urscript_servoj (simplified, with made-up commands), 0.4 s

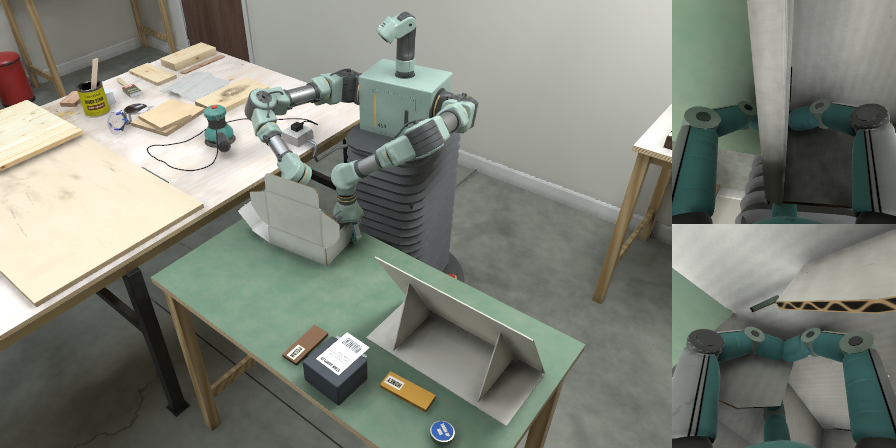R joints 100 24 -121 96 -123 72 117, 579 -137 6, 31 -6 -95, -47 86 -21, 2, tips 0 -7 127, 4 3 127, -13 -9 133. L joints 107 9 -127 100 -97 67 5, 470 41 5, 4 6 -100, 51 -86 -3, 7, tips 0 13 130, 9 -9 132, -8 -4 129. Torso joints 282. Base. Camera 1721 837 1236, -65 -44 -62, -53 85 -4
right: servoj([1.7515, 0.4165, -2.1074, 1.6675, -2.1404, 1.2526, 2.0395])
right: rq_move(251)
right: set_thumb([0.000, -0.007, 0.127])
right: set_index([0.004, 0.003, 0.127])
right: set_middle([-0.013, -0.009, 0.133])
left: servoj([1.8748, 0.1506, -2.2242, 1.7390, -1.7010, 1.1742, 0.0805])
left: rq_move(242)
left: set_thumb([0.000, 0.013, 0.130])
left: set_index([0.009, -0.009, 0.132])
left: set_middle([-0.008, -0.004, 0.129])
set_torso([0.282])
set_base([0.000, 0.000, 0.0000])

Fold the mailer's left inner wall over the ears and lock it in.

right: servoj([1.7288, 0.4154, -2.1156, 1.6567, -2.1378, 1.2476, 2.0425])
right: rq_move(233)
right: set_thumb([0.000, 0.004, 0.120])
right: set_index([-0.011, -0.006, 0.113])
right: set_middle([0.023, -0.014, 0.103])
left: servoj([1.8758, 0.1835, -2.2216, 1.7565, -1.7010, 1.1325, -0.1678])
left: rq_move(237)
left: set_thumb([0.000, 0.014, 0.130])
left: set_index([0.011, -0.009, 0.133])
left: set_middle([-0.008, -0.005, 0.129])
set_base([0.000, 0.000, 0.0001])
